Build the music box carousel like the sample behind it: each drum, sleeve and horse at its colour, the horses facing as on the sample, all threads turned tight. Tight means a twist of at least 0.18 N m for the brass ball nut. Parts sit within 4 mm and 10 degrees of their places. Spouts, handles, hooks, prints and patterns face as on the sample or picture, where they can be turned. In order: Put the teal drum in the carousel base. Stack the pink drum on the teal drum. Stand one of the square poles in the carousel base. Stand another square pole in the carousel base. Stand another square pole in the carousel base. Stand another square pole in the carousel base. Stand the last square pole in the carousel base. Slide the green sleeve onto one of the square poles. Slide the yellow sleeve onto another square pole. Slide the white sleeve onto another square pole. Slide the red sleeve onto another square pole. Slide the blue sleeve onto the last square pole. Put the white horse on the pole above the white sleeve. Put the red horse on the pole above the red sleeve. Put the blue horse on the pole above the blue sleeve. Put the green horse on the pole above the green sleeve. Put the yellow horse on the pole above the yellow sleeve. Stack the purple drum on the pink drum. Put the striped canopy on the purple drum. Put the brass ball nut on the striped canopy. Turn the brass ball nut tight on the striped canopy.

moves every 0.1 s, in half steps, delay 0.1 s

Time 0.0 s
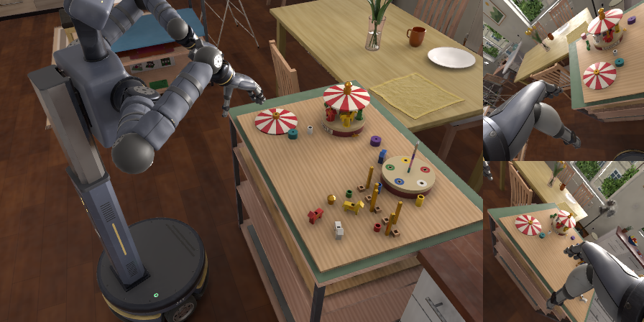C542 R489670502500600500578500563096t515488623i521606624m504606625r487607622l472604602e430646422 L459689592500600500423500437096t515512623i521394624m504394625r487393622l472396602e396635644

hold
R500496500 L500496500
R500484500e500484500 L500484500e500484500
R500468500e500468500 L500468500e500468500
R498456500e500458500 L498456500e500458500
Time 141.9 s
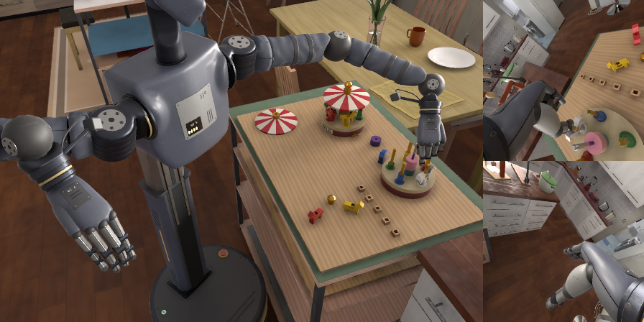C542 R432643359500600500577500436096t515488623i521606624m504606625r487607622l472604602e342618403 L628714484508600497522501597023t515479624i515427625m507457574r490460565l479461560e567647545

L443502482502538500500
L441502481500536500500
L437506480500536502500
L435508480500538502500
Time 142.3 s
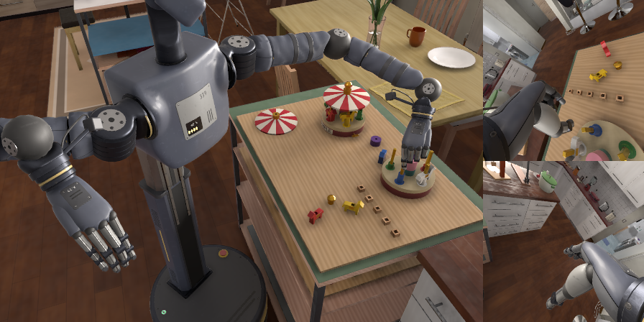C542 R432643359500600500577500436096t515488623i521606624m504606625r487607622l472604602e342618403 L614714480507600495552501585023t515479624i515427625m507457574r490460566l479461560e566646546

L435510478500538500500
L434512477500538500500
L432514477500538500500
L432516477500538502500
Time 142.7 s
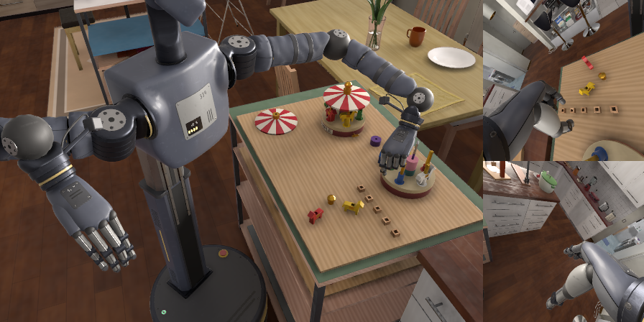C542 R432643359500600500577500436096t515488623i521606624m504606625r487607622l472604602e342618403 L599716475505600494575500567023t515479624i515427625m507457574r490460566l479461560e566647546

L431518479501538502500e507502481
L433518479502538500500e507500479
L434518477500538500500e504504483
L432520477500538500500e505508479
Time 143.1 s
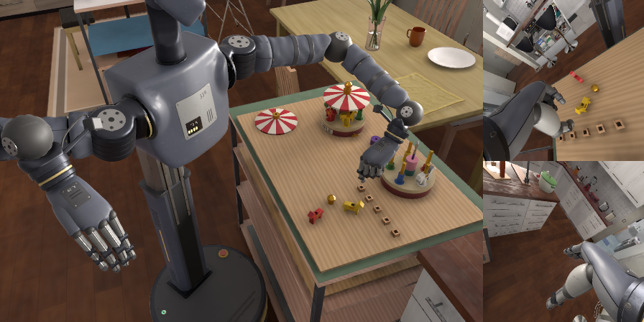C542 R432643359500600500577500436096t515488623i521606624m504606625r487607622l472604602e342618403 L586720471503600493589500545023t515479624i515427625m507457574r490460566l479461560e567647543

L433520479500538500500e506510475
L437520480500538500500e508508469
L439522479500538502500
L441520479500538500500
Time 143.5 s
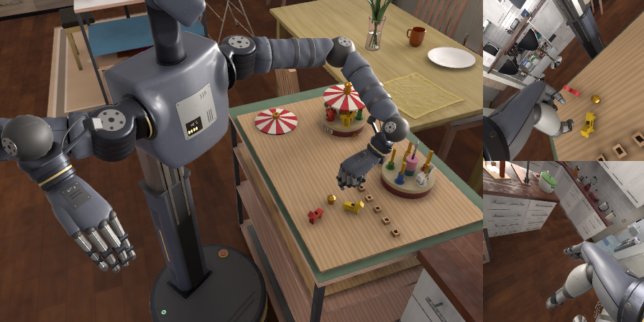C542 R432643359500600500577500436096t515488623i521606624m504606625r487607622l472604602e342618403 L571724466501600493598500518023t515479624i515427625m507457574r490460566l479461560e569649538

L443520482500538500500
L447520483500536500500
L451522484500536500500
L452520484502538500500
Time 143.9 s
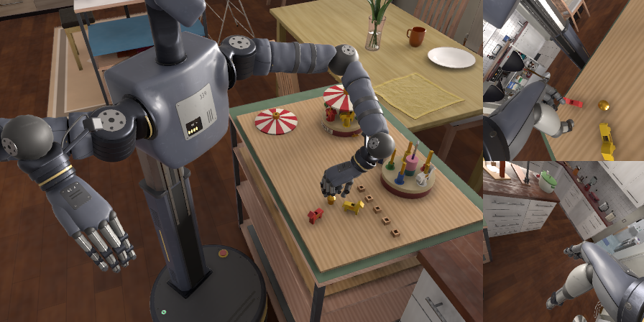C542 R432643359500600500577500436096t515488623i521606624m504606625r487607622l472604602e342618402 L558729461499600492599500489023t515479624i515427625m507457574r490460566l479461560e570652529

L458518485500538500500e502508449
L462518486500538500500e501504455
L467518490500538500500e499508454
L473516491500538500500
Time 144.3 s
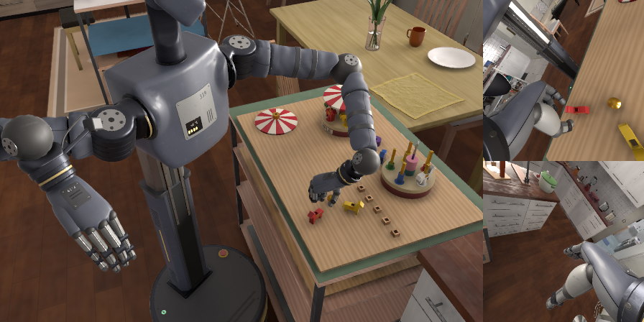C542 R432643359500600500577500436096t515488623i521606624m504606625r487607622l472604602e342618403 L548734458497600494590500457023t515479624i515427625m507457574r490460566l479461560e570655517

L479514493500538500500
L483512494500536500500
L490510498500532500500
L496508499500526500500
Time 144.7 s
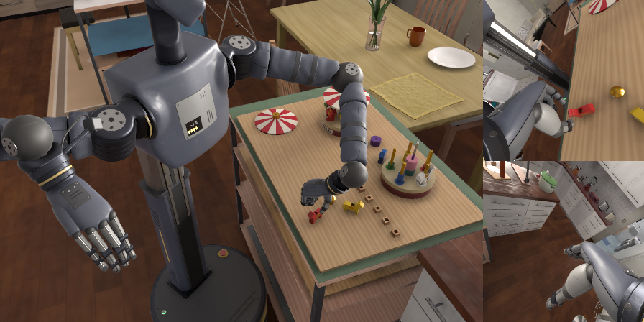C542 R432643359500600500577500436096t515488623i521606624m504606625r487607622l472604602e342618403 L544736457495600494577500436023t515479624i515427625m507457574r490460566l479461560e569656510

L498504500500516500500
hold
hold
L500508500t500496500i500504500
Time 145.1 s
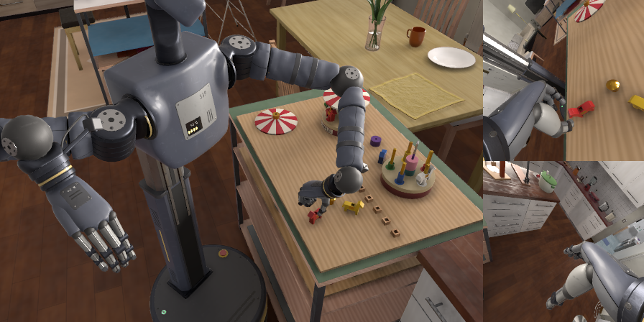C542 R432643359500600500577500436096t515488623i521606624m504606625r487607622l472604602e342618403 L543738456495600495568500426023t515479624i515427625m507457574r490460566l479461560e569657507

L500516500i500505500
L500520500t500496500i500505500
L500522500500500498500t500496500i500505500e498502491
L500520500i500505500e498504491
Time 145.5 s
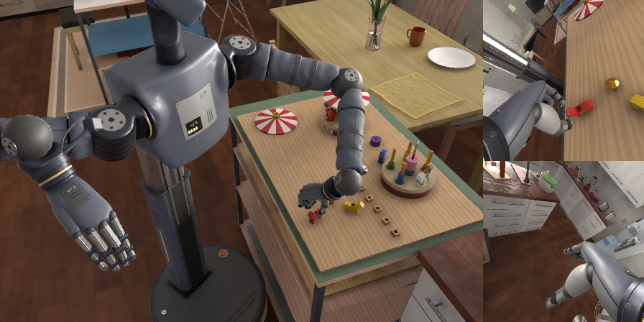C542 R432643359500600500577500436096t515488623i521606624m504606625r487607622l472604602e342618403 L543741456495600495568500427016t515475624i515432626m507457574r490460566l479461560e568658506

L500512500500500500500t500497500i500506500
L500506500t499496500i500506500m499500501
L500504500t500496500i501506500
Lt500496500i501506500
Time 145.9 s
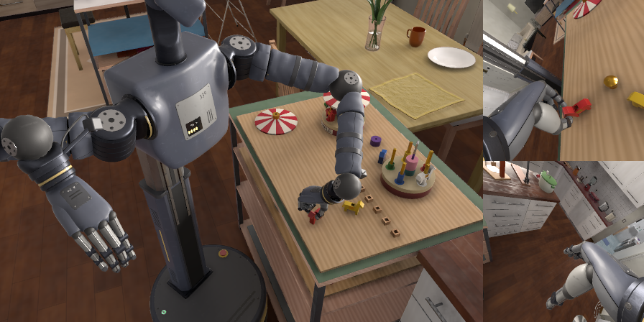C542 R432643359500600500577500436096t515488623i521606624m504606625r487607622l472604602e342618402 L543743456495600495568500427009t515471624i515438626m506457574r490460566l479461560e568659506

Lt501500500i500502499
Lt500496499i500505498m500500499l500500499
Lt500491497i501509496m500500497r500500497l500500498
L500498500t501488497i502510497l501500497
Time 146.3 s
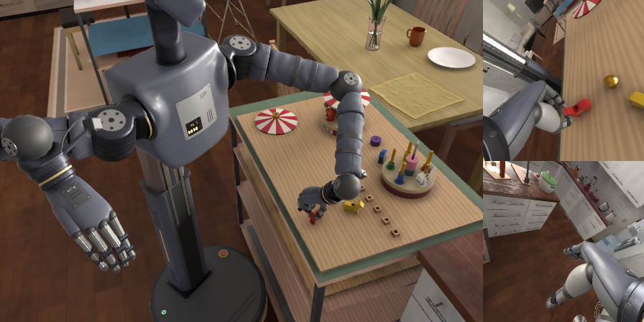C542 R432643359500600500577500436096t515488623i521606624m504606625r487607622l472604602e342618402 L543744456495600495568500427006t515470624i516442625m506457574r490460565l479461559e568660506

L500494500500492500500m500500497r500500497l501499497
L501488502500484500500m500500497r500500497
L503488503500476500500i501511496m500500497l501499498
L505488503500468500500m500500497r500500497l500500498
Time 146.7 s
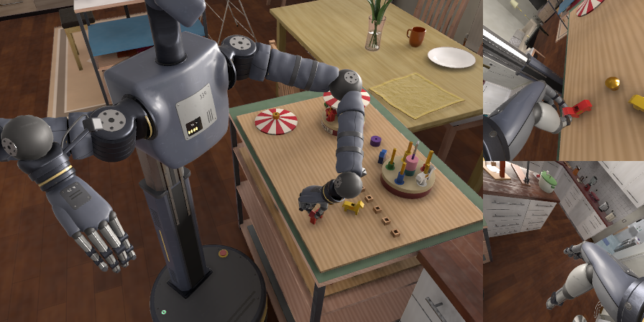C542 R432643359500600500577500436096t515488623i521606624m504606625r487607622l472604602e342618402 L543742457496600495574500432005t515469624i516442625m506456570r490460561l479460556e569659509

L507488506500464500500
L511486507500462500500m500500497r500499497l500500498
L513484507500462500500e505486538
L517484508500464502500m500500497r500499498l500499498
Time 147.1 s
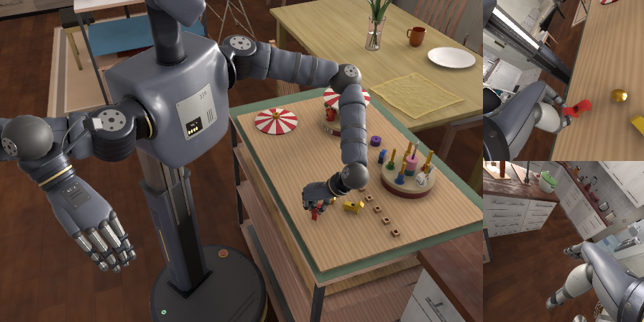C542 R432643359500600500577500436096t515488623i521606624m504606625r487607622l472604602e342618402 L545740457497600494588500452005t515469624i516442625m506456567r490460559l479460554e569658515

L520480509500464500500
L522478512500464500500i502510497m500499497r500499499l500499499
L524476512498464500500
L525476515500462500500
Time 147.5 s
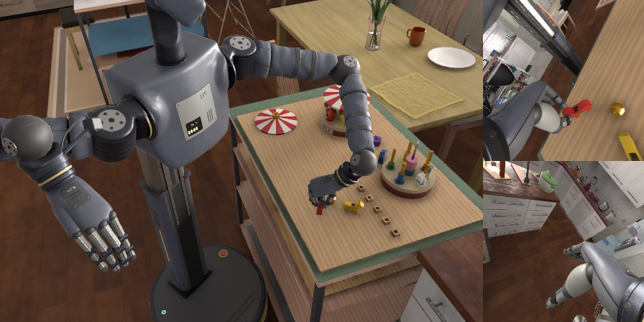C542 R432643359500600500577500436096t515488623i521606624m504606625r487607622l472604602e342618402 L550735460499600494598500481006t515469624i516442625m506455563r490459557l478459552e570655527

L529474515500462500500r500499499l500499499
L531472516500464500500e495480544
L533472516500464500500e493480546
L535472517500462500500e490482549
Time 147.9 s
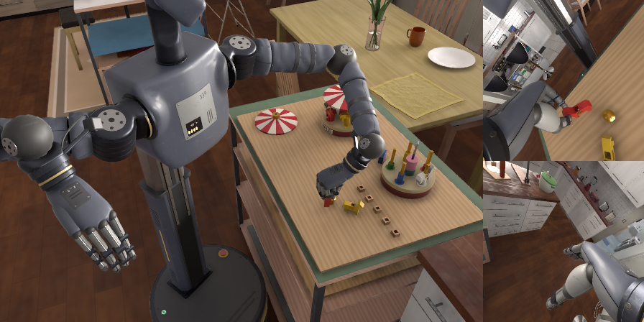C542 R432643359500600500577500436096t515488623i521606624m504606625r487607622l472604602e342618402 L555730463500600494600500506006t515469624i516442626m506455563r490458556l478458551e569652535

L536470519500462500500e491480545
L538468520500462500500
L540468520500462500500
L542468521500464500500
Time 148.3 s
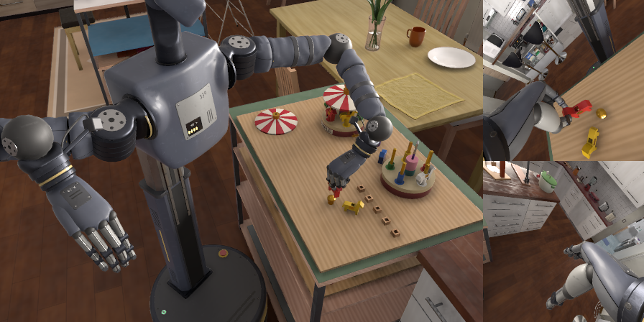C542 R432643359500600500577500436096t515488623i521606624m504606625r487607622l472604602e342619402 L564723467502600494594500535006t515469624i516442626m506455563r490458556l478458551e567648545

L542468521500464500500
L544466523500462500500t502489497r499499500
L546466524500462500500
L546466522498462500500
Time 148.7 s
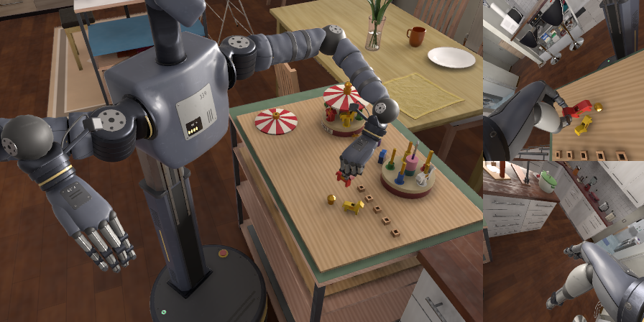C542 R432643359500600500577500436096t515488623i521606624m504606625r487607622l472604602e342618402 L574715472504600495578500563006t515469624i516442626m506455563r490457556l478458551e562644556

L546468524500462498500
L548468524500462498500
L549468525500462500500
L550468525500462500500
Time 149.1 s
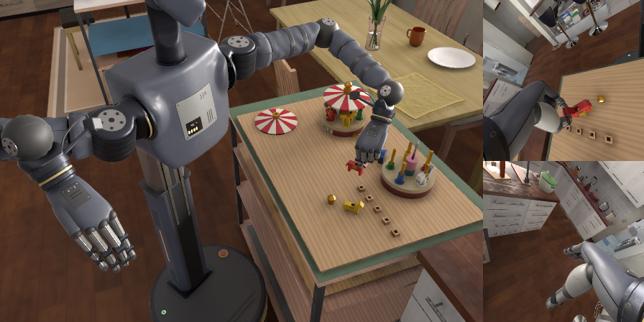C542 R432643359500600500577500436096t515488623i521606624m504606625r487607622l472604602e342618402 L583709477506600496559500581006t515469624i516442626m506455563r490457556l478458551e559643562

L550468525500462500500
L550470525500462500500
L550470525500462500500
L550472523500462500500
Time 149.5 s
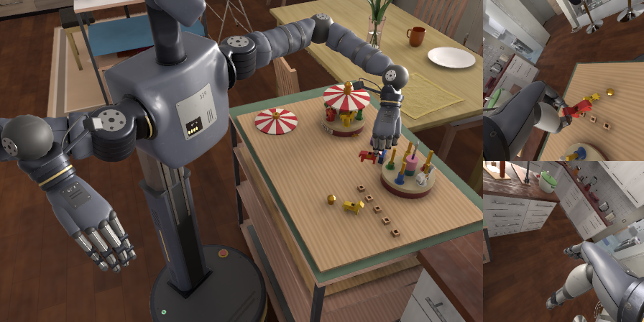C542 R432643359500600500577500436096t515488623i521606624m504606625r487607622l472604602e342618402 L595702482506600498533500594006t515469624i516442626m506455563r489457556l478458551e556641567

L550474525500460498500
L550474525500460498500
L548476524500462500500
L548478524500462500500
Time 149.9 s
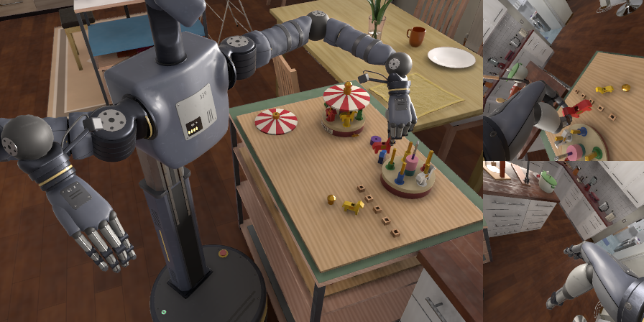C542 R432643359500600500577500436096t515488623i521606624m504606625r487607622l472604602e342618402 L606696488507600500504500600006t515469624i516442626m506455563r489457556l478458551e553640570

L548480522500462498500
L548482522500462498500
L546484522500462500500t503489497
L544486521500462500500e502492499
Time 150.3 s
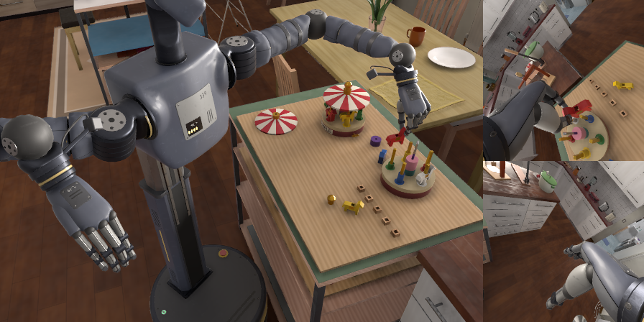C542 R432643359500600500577500436096t515488623i521606624m504606625r487607622l472604602e342618402 L616692493507600502475500597006t515469624i516442626m506455563r489457556l478458551e553639571

L542490521500462500500e503492497
L542494521500462500500e503496497
L540496520500462498500e503500495
Re502500500 L539498518500462498500e506496493
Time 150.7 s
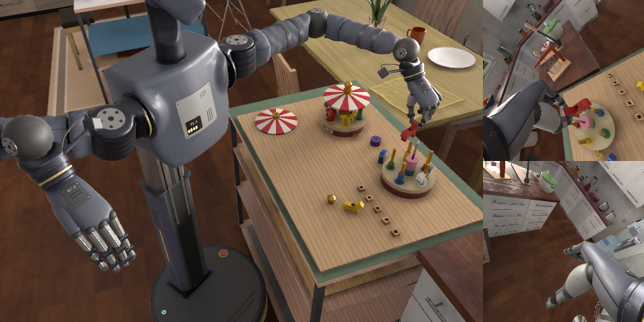C542 R432643359500600500577500436096t515488623i521606624m504606625r487607622l472604602e342618403 L627689498505600503445500583006t517469624i516442626m506455563r489457556l478458551e553638570

L537500517500462500500
L537502517500460500500
L533508516502460500500
L529510515502464499500
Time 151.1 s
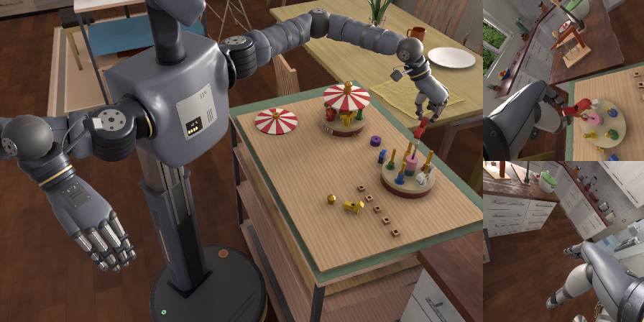C542 R432643359500600500577500436096t515488623i521606624m504606625r487607622l472604602e342618403 L634689502504600505425500566006t517469624i516442626m506455563r489457556l478458551e555638568

L518506509500478498500
L505502503
hold
hold
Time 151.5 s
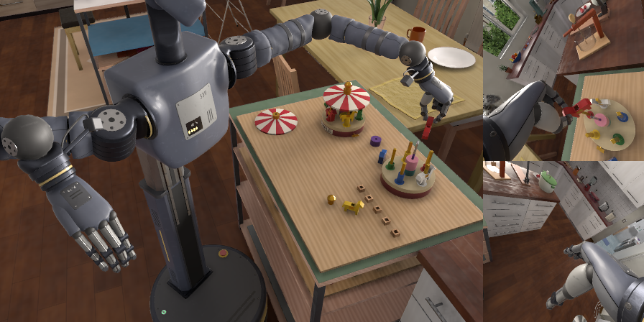C542 R432643359500600500577500436096t515488623i521606624m504606625r487607622l472604602e342618403 L639691504504600506415500552006t517469624i516442626m506455563r489457556l478458551e556638567

hold
L511508505500484500500
L522518510500468500500
L524524510500462500500t500489497
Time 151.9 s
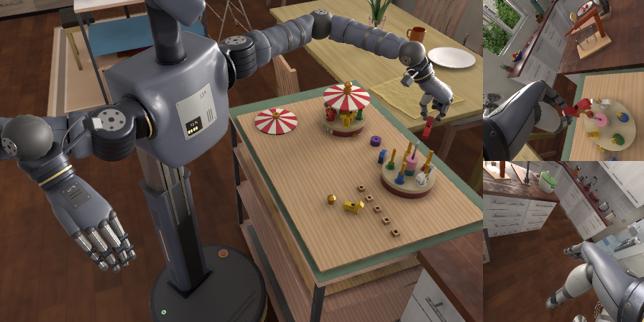C542 R432643359500600500577500436096t515488623i521606624m504606625r487607622l472604602e342618403 L639691505504600506413500548006t517469624i516442626m506455563r489457556l478458551e556638566

L522526510500462500500
L518528509500462500500
L515532508500462500500
L513538507500462500500
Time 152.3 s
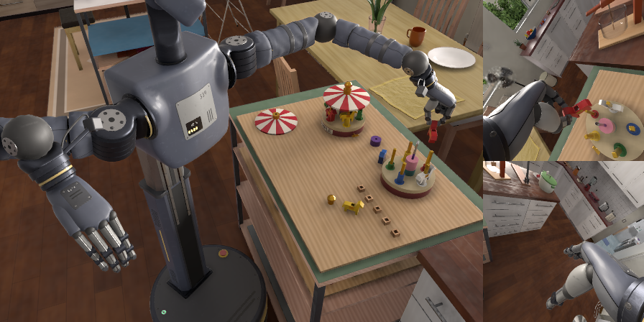C542 R432643359500600500577500436096t515488623i521606624m504606625r487607622l472604602e342618403 L644697507501600507402500521006t516469624i516442626m506455563r489457556l478458551e559639562

L511544507500462500500
L508546502500464498500
L504548501502468500500e516504469
L502542500500480500500e510504478
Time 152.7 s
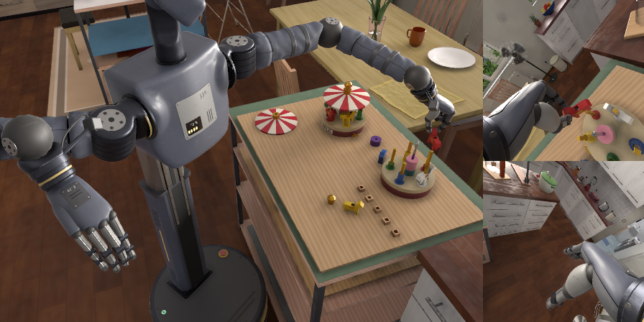C542 R432643359500600500577500436096t515488623i521606624m504606625r487607622l472604602e342618403 L646708508499600507400500490006t516469624i516442626m506455563r489457556l478458551e563641554

L500530500
L498518501
L500504500500500500500
hold
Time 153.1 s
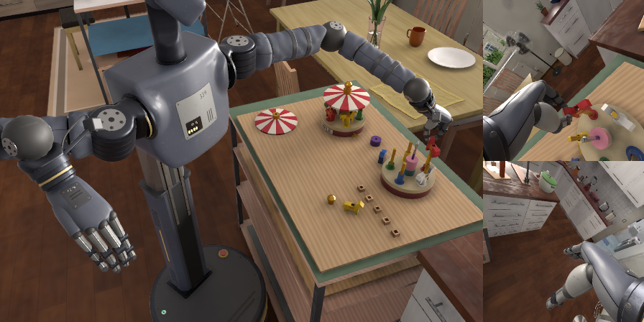C542 R432643359500600500577500436096t515488623i521606624m504606625r487607622l472604602e342618403 L646714508499600507401500484006t516469624i516442626m506455563r489457556l478458551e564642553

hold
L498500500
L500502502500502500500
L501506502498504500500
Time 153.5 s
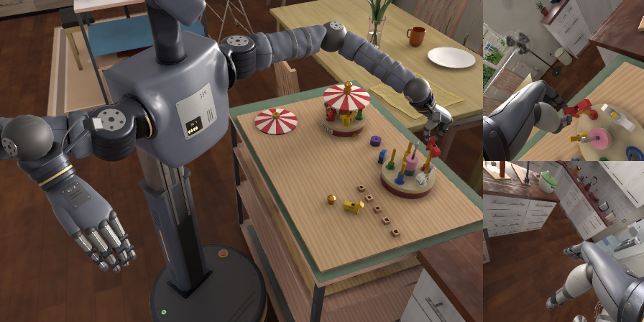C542 R432643359500600500577500436096t515488623i521606624m504606625r487607622l472604602e342618403 L647714508499600507401500484006t516469624i516442626m506455563r489457556l478458551e564642553

L501508502498504500500
L501508502
L501508502500502498500
L500508500
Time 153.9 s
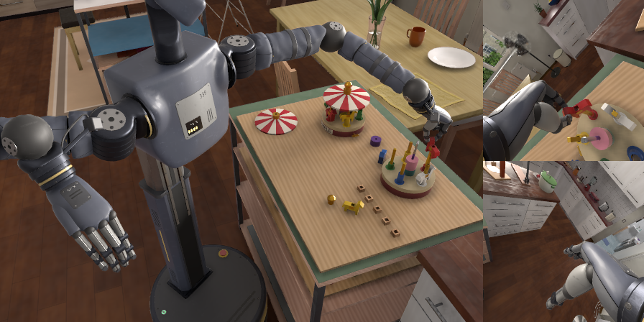C542 R432643359500600500577500436096t515488623i521606624m504606625r487607622l472604602e342618403 L647715509499600506401500486006t516469624i516442626m506455563r489457556l478458551e564643553

L500506500
L500506500
hold
hold
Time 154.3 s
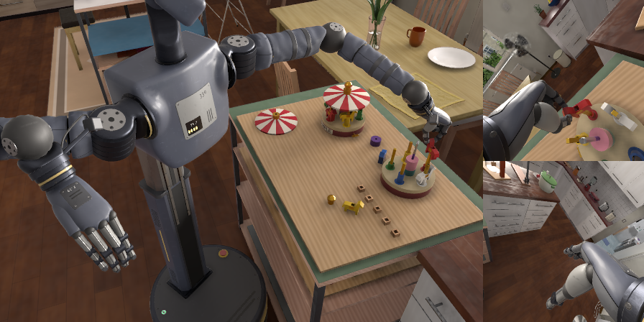C542 R432643359500600500577500436096t515488623i521606624m504606625r487607622l472604602e342618403 L647717509500600506401501487006t516469624i516442626m506455563r489457556l478458551e564643553

hold
L500512500
L500526500
L500542500
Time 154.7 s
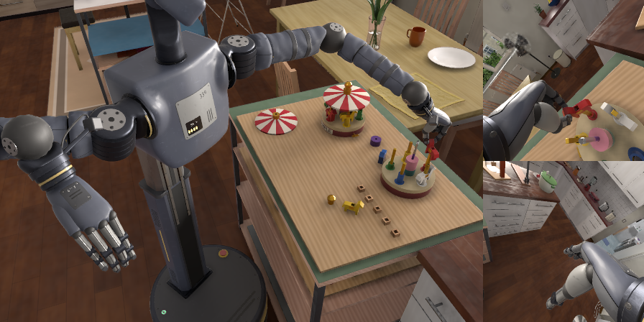C542 R432643359500600500577500436096t515488623i521606624m504606625r487607622l472604602e342618403 L647719509500600506401501487006t516469624i516442626m506455563r489457556l478458551e564644552

L500550500498500500500
L498546500
L500536500
L500524500
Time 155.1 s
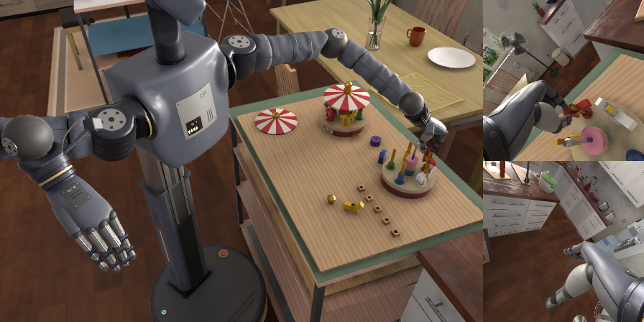C542 R432643359500600500577500436096t515488623i521606624m504606625r487607622l472604602e342618403 L647729509500600505401501487006t516469624i516442626m506455563r489457556l478458551e565648550

L498516500
hold
L500502500
hold
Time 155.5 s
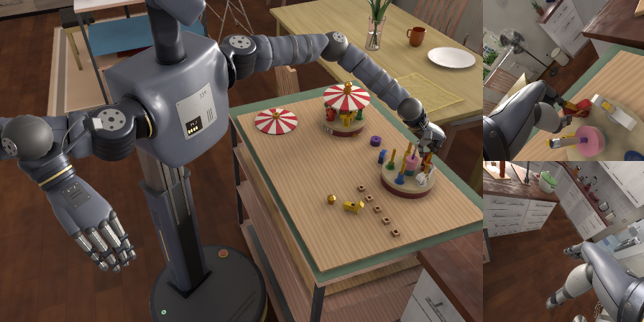C542 R432643359500600500577500436096t515488623i521606624m504606625r487607622l472604602e342618403 L647732509500600505401501487006t516469624i516442626m506455563r489457556l478458551e565649549

hold
Lt502492498i501508498
L500498500t500497499i500503499
Lt500501500i500499500
